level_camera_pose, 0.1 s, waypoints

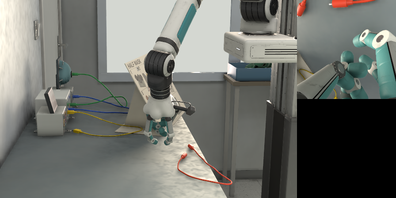R 45 444 1455, 5 95 32, -99 9 -12, 32, tips 0 31 90, 29 -10 146, 18 24 146, 7 -8 129, 18 4 106. Base. Camera 515, 0 22 98, 100 -1 0
R511611614505595532401509488032t500500500i500500500m500500500r500500500l500500500 B500500500

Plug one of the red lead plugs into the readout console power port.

R524613610514594530401510513036t500497510m499500500r505492490l503504490
